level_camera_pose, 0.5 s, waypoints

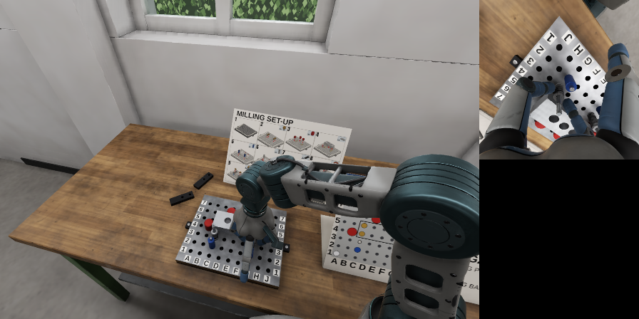R 38 622 316, 0 100 0, -97 0 24, 28, tips 0 -24 157, 112 0 147, 0 23 157, -112 0 147. Base. Head 14 43. Camera 1552, 0 68 73, 100 0 0
R510656329500600500403500524028t500500500i500500500m500500500r500500500 B500500500 E500500

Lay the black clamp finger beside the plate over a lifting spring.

R510652329500600500403500524028t500499500i511500491m500501500r489500492 E499500
